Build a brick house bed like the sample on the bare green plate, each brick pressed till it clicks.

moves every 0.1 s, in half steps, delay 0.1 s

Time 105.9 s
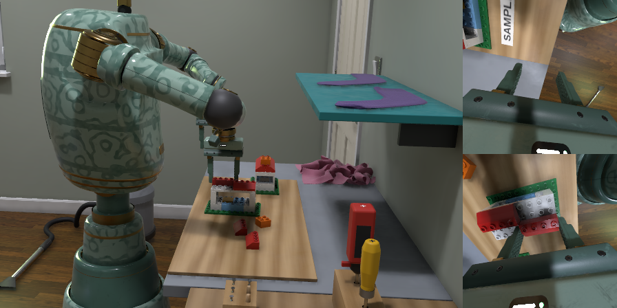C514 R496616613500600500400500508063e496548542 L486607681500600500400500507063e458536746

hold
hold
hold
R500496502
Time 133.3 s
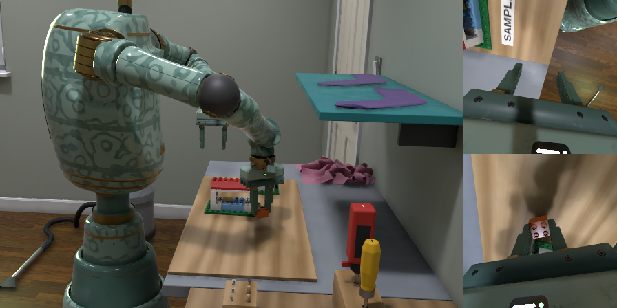C514 R521625582500600500409500459031e494538523 L486607681500600500400500507063e458536746

R460422540500520500500
R457426547500524502500
R451438551500526502500
R445462557500530500500
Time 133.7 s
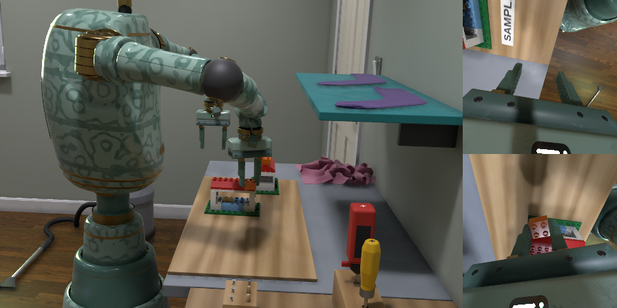C514 R512608591500600500403500475031e496530524 L486607681500600500400500507063e458536746

R440486564500534500500
R440500564500534502500
R445504557502530502500
R460506542502522500500
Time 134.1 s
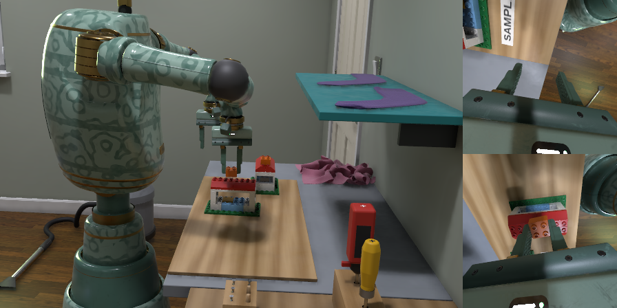C514 R500605604500600500400500499031e499531533 L486607681500600500400500507063e458536746

R475506526500514500500
R489504511
hold
hold
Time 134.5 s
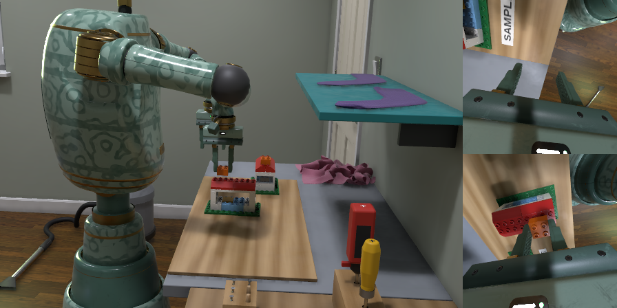C514 R495606609500600500400500508031e500534539 L486607681500600500400500507063e458536746

hold
R500504498
R500510498
R500512498
R500512498
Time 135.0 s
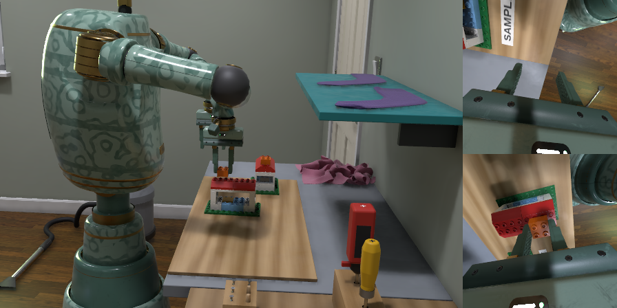C514 R495607609500600500400500508031e500535539 L486607681500600500400500507063e458536746

R498510498
R498506498
R502502500
R502502500
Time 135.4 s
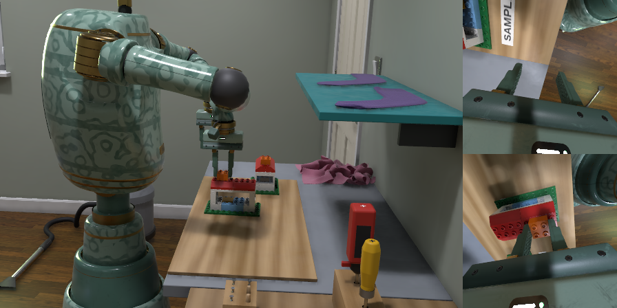C514 R495610609500600500400500508031e499536539 L486607681500600500400500507063e458536746

R502502502
R500502502
R498502502502500500500
R496502502
R496502500
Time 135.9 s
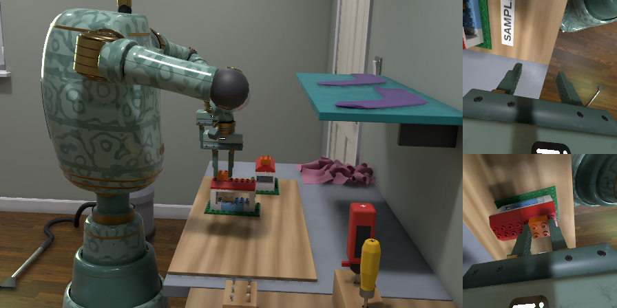C514 R495610609500600500400500508031e499536539 L486607681500600500400500507063e458536746

R496502498
R498502496
R500502496
R502502498
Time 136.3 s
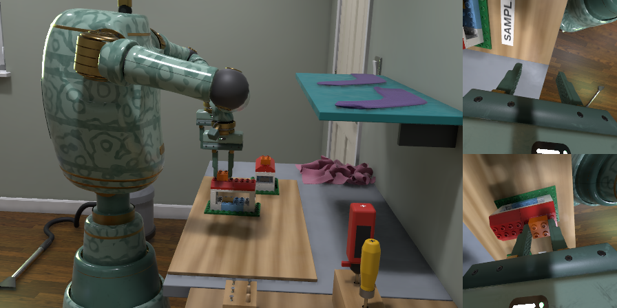C514 R495610609500600501400500508031e499536538 L486607681500600500400500507063e458536746

R502502500
hold
R500502500
R498504500
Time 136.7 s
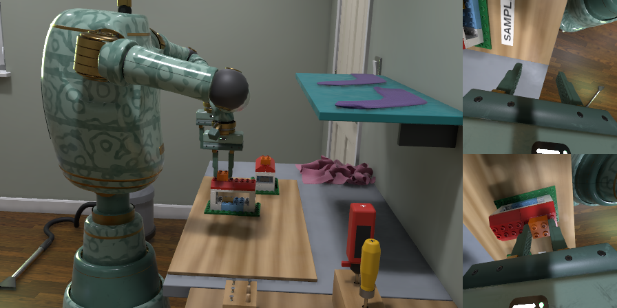C514 R495610609499600501400499508031e499536538 L486607681500600500400500507063e458536746

R498508498
R498512498
R498514498
R498512498
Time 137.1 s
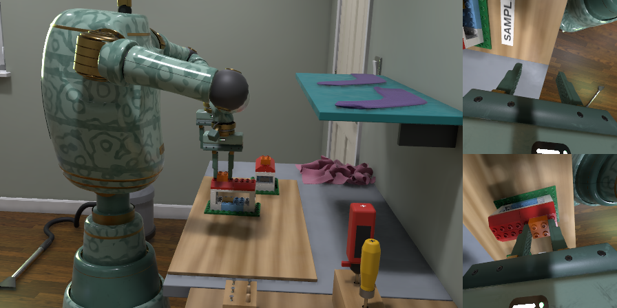C514 R495610609500600501400500508031e499537538 L486607681500600500400500507063e458536746

R498516496
hold
hold
R498508498
R498502500498500500511
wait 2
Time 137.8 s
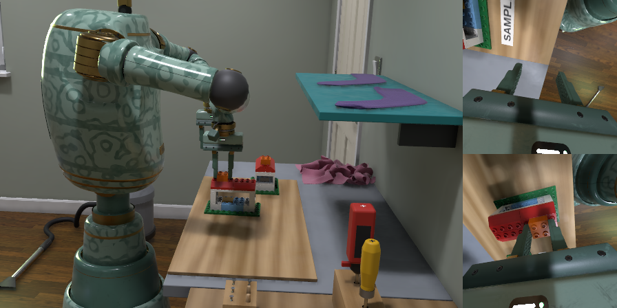C514 R495610609500600500400500508032e499537538 L486607681500600500400500507063e458536746

R500498500
R500496500
R500486500
R498472496
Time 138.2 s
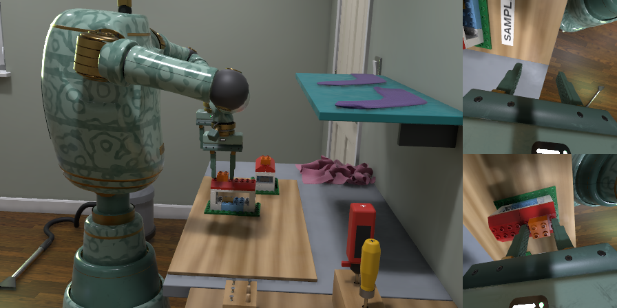C514 R495611609500600500400500508042e499537539 L486607681500600500400500507063e458536746

R490456475
R483450451500500500528
R474460427
R469474412
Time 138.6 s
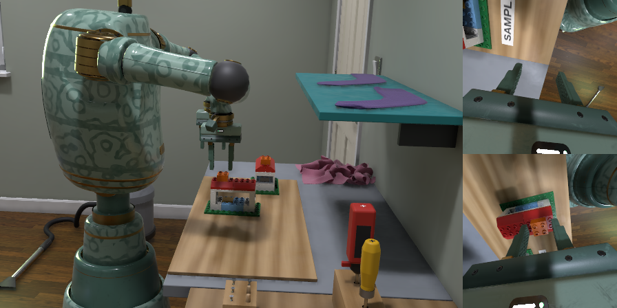C514 R493602603500600500400500508043e499531533 L486607681500600500400500507063e458536746

R466482406
R466484404e450488405
R468484408
R469484418
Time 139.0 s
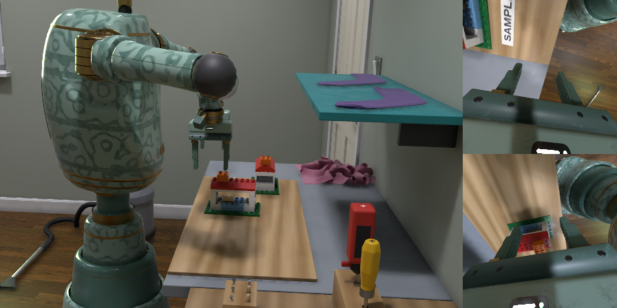C514 R486597583500600500400500508070e490526512 L486607681500600500400500507063e458536746

R476488439
R486494463
R495498482
hold
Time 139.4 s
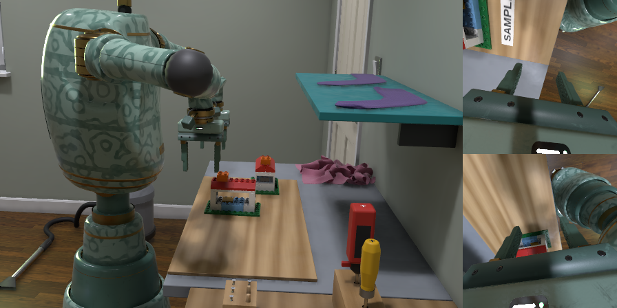C514 R481594570500600500400500508070e480524499 L486607681500600500400500507063e458536746

hold
hold
hold
hold
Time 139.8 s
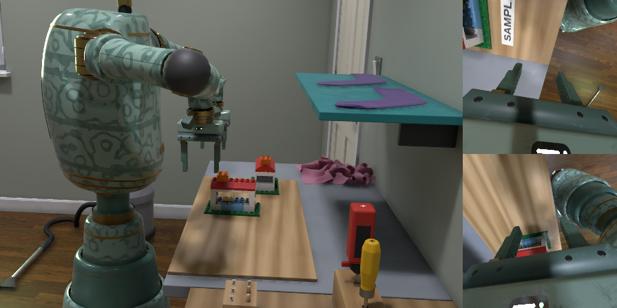C514 R481594569500600500400500508070e480524498 L486607681500600500400500507063e458536746

hold
hold
hold
hold
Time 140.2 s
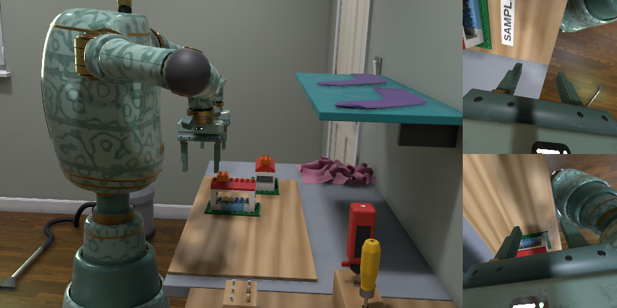C514 R481594569500600500400500508070e480524498 L486607681500600500400500507063e458536746

done
